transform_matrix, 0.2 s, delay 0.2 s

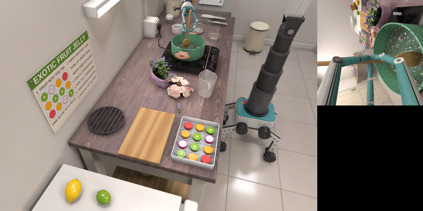R 591 201 210, -18 90 -40, -43 -44 -79, 5, tips 0 -6 198, 5 2 200, -14 9 199. Base. Camera 413 1464 808, 20 -69 -69, -96 -27 0
matrix: 0.885 -0.431 -0.178 0.591 -0.032 -0.435 0.900 0.201 -0.465 -0.790 -0.399 0.210; gripper: 0.005; thumb: 0.000 -0.006 0.198; index: 0.005 0.002 0.200; middle: -0.014 0.009 0.199
base: 0.000 0.000 0.000

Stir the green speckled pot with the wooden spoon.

matrix: 0.885 -0.430 -0.175 0.618 -0.035 -0.438 0.898 0.277 -0.463 -0.789 -0.403 0.209; gripper: 0.000; thumb: -0.001 0.002 0.195; index: -0.006 0.001 0.196; middle: 0.002 -0.002 0.192
